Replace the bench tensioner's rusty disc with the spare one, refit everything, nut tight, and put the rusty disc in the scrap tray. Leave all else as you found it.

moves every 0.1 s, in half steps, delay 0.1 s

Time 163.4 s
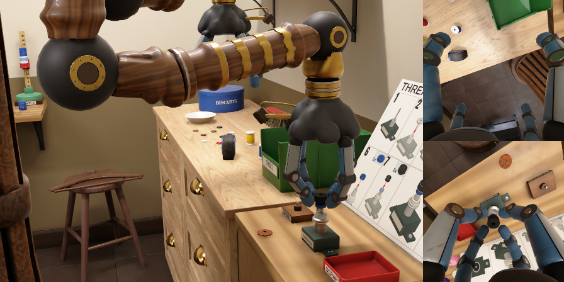C514 R544587479500600500582500557035t500472679i528500679m500527679r473500679e451521433 L506547590500600500559500420195t500610679i610500679m500390679r390500679e454493502

R497498500499406499500
R497498500500406500500
R497498503500404500500
R499498501500402500500
R497498500500402500500
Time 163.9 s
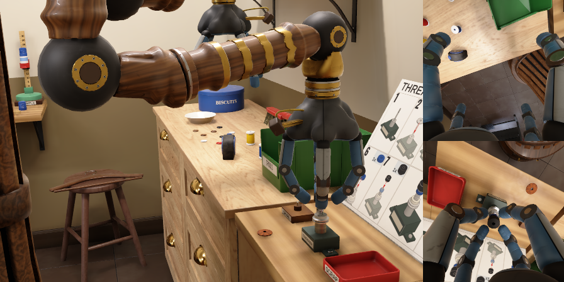C514 R544587479500600500506500600035t500472679i528500679m500527679r473500679e451521431 L506547590500600500559500420195t500610679i610500679m500390679r390500679e454493502

R497498500500402500500
R497498500500402500500
R497498500501400499500
R497498500501400499500
R497498500499402499500
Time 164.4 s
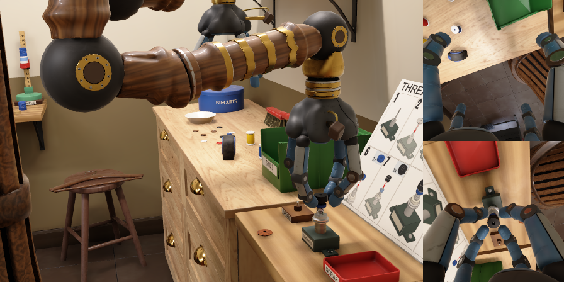C514 R544587479500600500417500556035t500472679i528500679m500527679r473500679e453521428 L506547590500600500559500420195t500610679i610500679m500390679r390500679e454493502

R497498503499402499500
R497500500500402500500
R497498500500414500500
R497498500500452500500
hold
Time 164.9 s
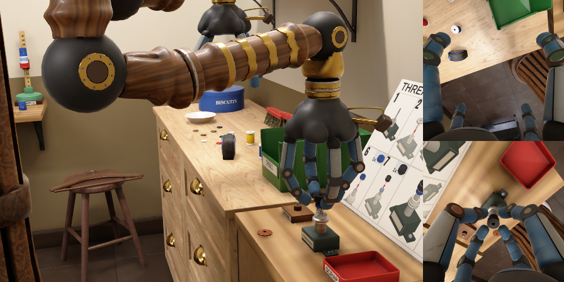C514 R544587479500600500402500479035t500472679i528500679m500527679r473500679e454521427 L506547590500600500559500420195t500610679i610500679m500390679r390500679e454493502

hold
Ri498500500m500499500r502500500
Rt500504500i494500500m500495500r505500500
Rr505500500
R497496500501502499500t500504500i494500499m500495500r506500499
